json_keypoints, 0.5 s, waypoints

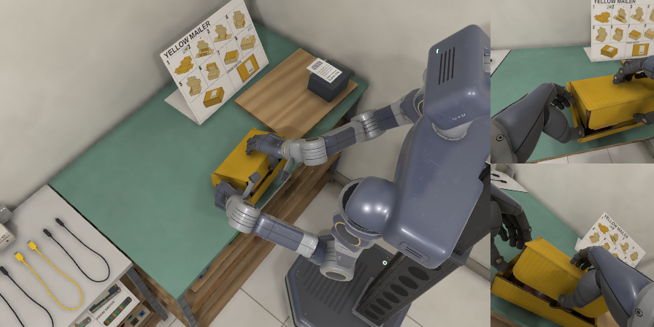R 452 51 900, 27 1 -96, 96 2 27, 70, tips 16 4 124, 21 89 126, 4 90 125, -12 89 122, -27 86 110. L 449 175 873, 0 -58 -82, -99 -9 6, 51, tips 15 -14 124, 21 -80 125, 4 -79 125, -12 -80 122, -27 -82 109. Base. Camera 58 666 2039, 31 -43 -85, -81 -59 0
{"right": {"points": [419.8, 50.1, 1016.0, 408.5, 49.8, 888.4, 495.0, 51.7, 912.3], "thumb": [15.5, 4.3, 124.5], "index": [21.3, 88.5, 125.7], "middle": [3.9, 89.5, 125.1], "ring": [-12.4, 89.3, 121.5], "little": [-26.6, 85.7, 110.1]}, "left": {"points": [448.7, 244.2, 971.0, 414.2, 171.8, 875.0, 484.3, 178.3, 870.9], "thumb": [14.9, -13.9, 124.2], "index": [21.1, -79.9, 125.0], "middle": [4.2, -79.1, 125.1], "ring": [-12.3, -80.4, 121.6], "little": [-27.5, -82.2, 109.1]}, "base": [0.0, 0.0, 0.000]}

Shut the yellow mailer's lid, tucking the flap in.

{"right": {"points": [421.1, 49.4, 1009.5, 411.5, 49.2, 882.5, 493.6, 50.9, 904.9], "thumb": [14.5, 7.3, 124.5], "index": [21.2, 85.2, 125.8], "middle": [3.9, 87.3, 125.1], "ring": [-12.4, 89.1, 121.5], "little": [-27.6, 85.7, 109.1]}, "left": {"points": [450.9, 241.8, 961.6, 412.3, 169.9, 866.4, 484.5, 176.2, 860.1], "thumb": [14.5, -14.8, 124.3], "index": [19.1, -85.1, 125.3], "middle": [4.2, -79.2, 125.1], "ring": [-12.3, -79.8, 121.9], "little": [-27.4, -81.9, 109.3]}, "base": [-0.2, 0.2, 0.000]}
